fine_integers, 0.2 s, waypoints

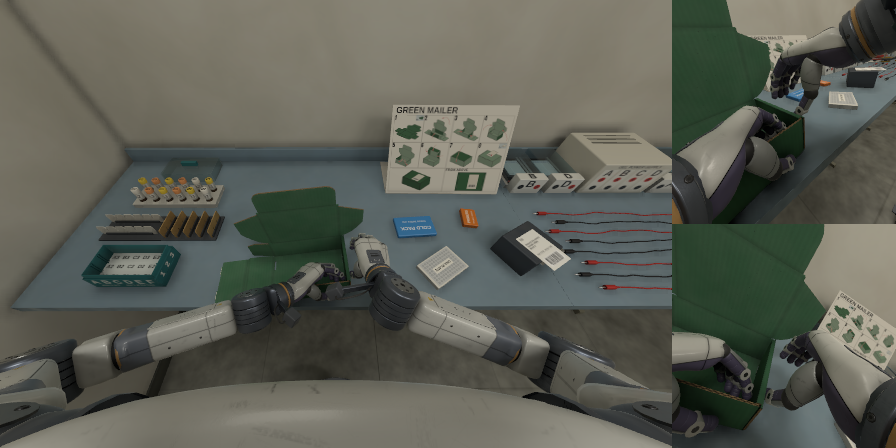R 436 -51 89, 35 17 -92, 93 1 36, 55, tips 23 10 124, 21 80 126, 4 80 125, -12 81 122, -27 82 109. L 378 2 40, 4 -65 -76, -89 33 -33, 28, tips 14 -29 124, 22 -77 127, 4 -68 125, -12 -69 122, -27 -70 109. Base. Head 0 52. Camera 125 0 636, 62 0 -79, 0 -100 0
43584,-5122,8864,20406,21346,5649,5520,2326,1001,12445,2098,8013,12558,365,8031,12521,-1202,8125,12175,-2702,8216,10928,37784,157,4029,13997,-22746,8721,2837,1416,-2895,12374,2201,-7692,12724,406,-6772,12504,-1226,-6863,12161,-2745,-7018,10927,0,0,0,-10,9064

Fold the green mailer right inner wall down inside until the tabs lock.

43925,-5520,11344,18034,23405,5063,4416,1626,2301,12345,2097,7515,12554,366,7831,12421,-1202,7644,12172,-2706,7747,10924,37183,1153,8333,13949,-22737,8756,3268,1416,-2695,12374,2201,-8292,12724,406,-6972,12504,-1223,-6870,12157,-2745,-7218,10927,-2,-1,-3,-30,9066
